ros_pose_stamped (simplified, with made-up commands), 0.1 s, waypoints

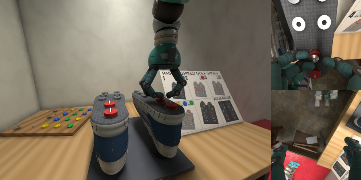R 413 -153 346, 0 0 -100, 1 100 0, 126, tips 0 -75 146, 12 74 147, -12 74 147. L 411 196 179, 0 0 -100, 82 -58 0, 21, tips 0 22 129, 12 -22 131, -12 -9 126. Base. Head 46 11. Camera 172 65 256, 68 70 -19, 72 -70 0
right_pose: {position: {x: 0.4127, y: -0.1528, z: 0.3465}, orientation: {x: -0.003, y: -1.000, z: -0.002, w: 0.001}}
right_gripper: {position: 0.1261}
right_thumb: {thumb_x: 0.0000, thumb_y: -0.0749, thumb_z: 0.1456}
right_index: {index_x: 0.0115, index_y: 0.0736, index_z: 0.1467}
right_middle: {middle_x: -0.0115, middle_y: 0.0736, middle_z: 0.1467}
left_pose: {position: {x: 0.4107, y: 0.1963, z: 0.1788}, orientation: {x: -0.889, y: -0.459, z: 0.001, w: 0.001}}
left_gripper: {position: 0.0206}
left_thumb: {thumb_x: 0.0000, thumb_y: 0.0220, thumb_z: 0.1290}
left_index: {index_x: 0.0115, index_y: -0.0221, index_z: 0.1311}
left_middle: {middle_x: -0.0115, middle_y: -0.0093, middle_z: 0.1255}
base: {forward: 0.0000, left: 0.0000, turn_left: 0.000}
head: {pan: 0.798, tilt: 0.193}

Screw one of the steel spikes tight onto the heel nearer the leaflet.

right_pose: {position: {x: 0.4120, y: -0.1511, z: 0.3465}, orientation: {x: -0.004, y: -1.000, z: -0.002, w: -0.001}}
left_pose: {position: {x: 0.4107, y: 0.2011, z: 0.1779}, orientation: {x: -0.886, y: -0.464, z: 0.001, w: 0.000}}
left_gripper: {position: 0.0303}
left_thumb: {thumb_x: 0.0000, thumb_y: 0.0210, thumb_z: 0.1289}
left_index: {index_x: 0.0115, index_y: -0.0209, index_z: 0.1306}
left_middle: {middle_x: -0.0115, middle_y: -0.0311, middle_z: 0.1311}
base: {forward: -0.0003, left: -0.0002, turn_left: 0.000}
head: {pan: 0.787, tilt: 0.195}
